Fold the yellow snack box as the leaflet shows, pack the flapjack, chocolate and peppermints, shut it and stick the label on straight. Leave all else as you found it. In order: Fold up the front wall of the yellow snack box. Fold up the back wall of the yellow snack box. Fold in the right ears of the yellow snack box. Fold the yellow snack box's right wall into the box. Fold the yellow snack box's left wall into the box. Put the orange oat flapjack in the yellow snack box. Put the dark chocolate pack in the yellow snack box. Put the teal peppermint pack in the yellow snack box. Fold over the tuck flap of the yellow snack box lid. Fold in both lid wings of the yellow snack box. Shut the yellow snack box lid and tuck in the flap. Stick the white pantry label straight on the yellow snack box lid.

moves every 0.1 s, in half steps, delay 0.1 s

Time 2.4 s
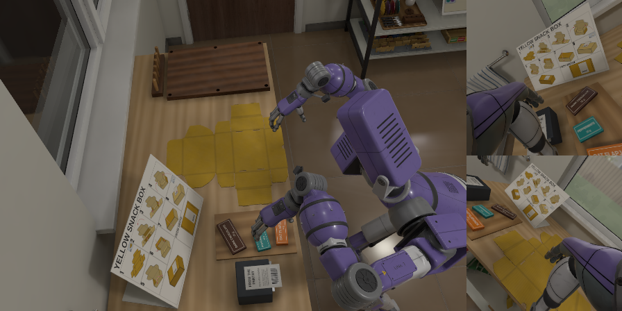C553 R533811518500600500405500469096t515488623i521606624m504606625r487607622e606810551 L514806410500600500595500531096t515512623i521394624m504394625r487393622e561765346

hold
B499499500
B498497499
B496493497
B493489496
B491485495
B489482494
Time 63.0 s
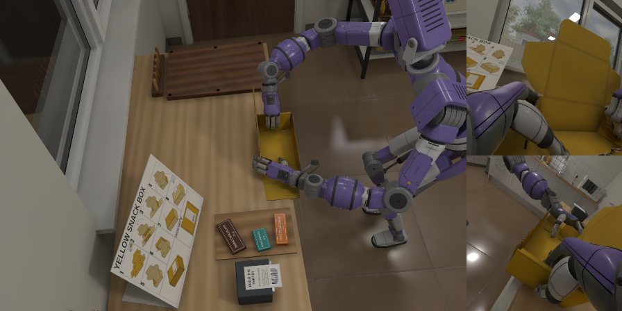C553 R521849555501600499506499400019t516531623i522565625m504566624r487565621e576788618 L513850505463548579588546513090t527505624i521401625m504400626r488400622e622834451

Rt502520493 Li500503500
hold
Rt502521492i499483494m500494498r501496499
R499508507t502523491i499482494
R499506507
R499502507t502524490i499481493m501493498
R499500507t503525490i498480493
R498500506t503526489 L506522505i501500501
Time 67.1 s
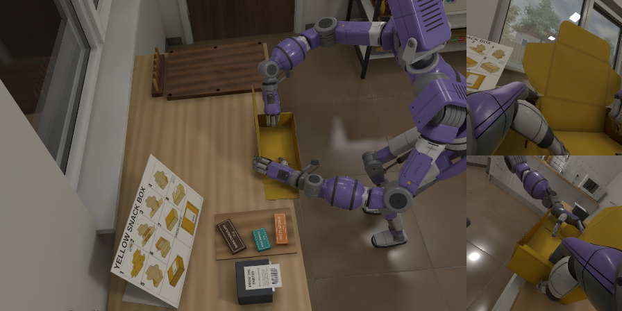C553 R522850556501600500506500400007t516536623i517558625m504558623r488558621e576788619 L513850506463548579588546513090t528506623i521401625m504400626r488400622e622833451

Rt500499500i499502500m500503500r500503500
Rt500495500i499506500m500505500r500507500
Rt499490501i501509500m500507501r500509500 Li500501501
hold
Rt500495501m500504501 Li501501501
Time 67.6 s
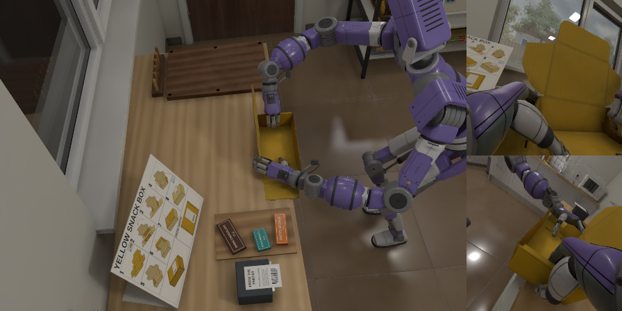C553 R522850556501600500506500400024t515527623i518567625m504566624r488567621e576788619 L513850506463548579588546513090t528506623i521400625m504400626r488400622e622833450

Ri502501500
Ri503500501
Ri502500500
Ri501500500
Li500503500
Li500504500
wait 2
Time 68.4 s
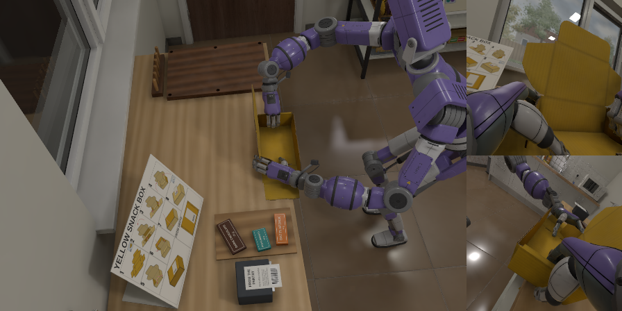C553 R522850556501600500506500400027t515526624i521568625m504568625r488568621e576788619 L513850506463548579588546513090t528506623i521402625m504400626r488400622e622833451

R499500502
Li501501500
R500500500
Li501500501
hold
R497490500
R496468499
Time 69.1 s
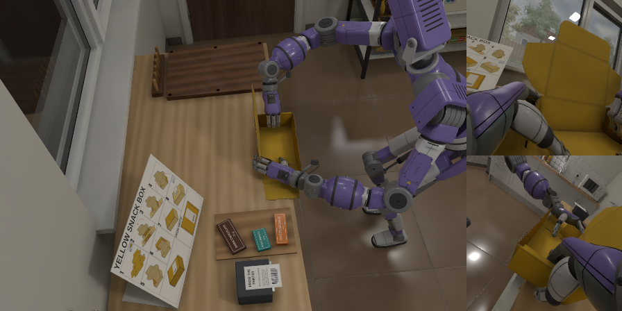C553 R522849556501600500506500400027t515526624i521568625m504568625r488568621e576787619 L513850506463548579588546513091t528506623i521400625m504400626r488400622e622833450

R494444498500502500500
R496426502499504502500
R498434506496508502500 Li500503500
R498466512492512504500
R498494516489516504500e521496535
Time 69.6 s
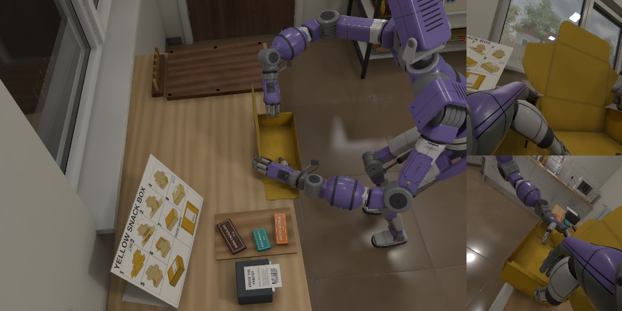C553 R521834557499600497500497400027t515526624i521568625m504568625r488568621e578782624 L513850506463548579588546513090t528506623i521401625m504400626r488400622e622834451

R498504516488518506500
R499506514489516504500
R500516510493510502500
R499520504496506502500
R499520502
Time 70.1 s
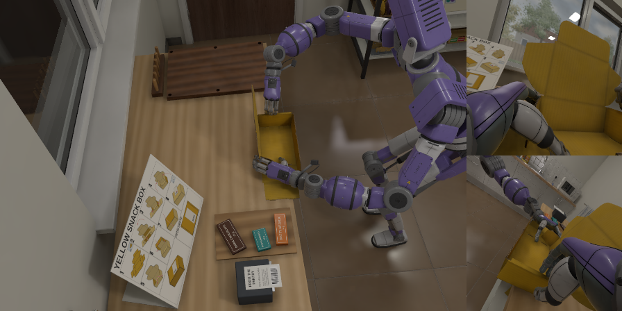C553 R521836560495599489488489401027t515526624i521568625m504567624r488568621e583783630 L513850506463548579588546513090t528506623i521401625m504400626r488400622e622833451

R499524504
R499530504m499502502 Li501501501
R499534504m499502503
R499536504m499502504
R498538506m499504505
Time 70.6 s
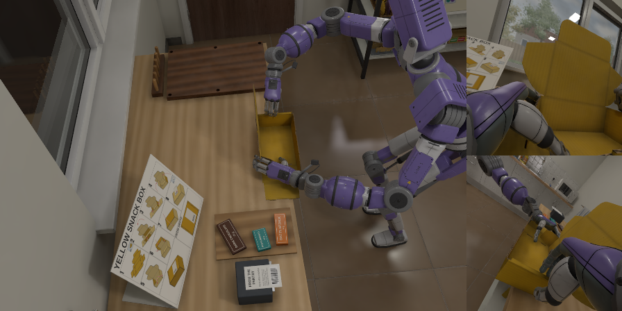C553 R521837559493599487488487402026t515526624i521568625m504566621r488568621e583785630 L513850506462548579588546513090t528505624i521400626m504400626r488400622e622834451

R498540509m499505506 L503522505496502502500
R498542509m499506507
Rm499507508
hold
Rm499509509
hold
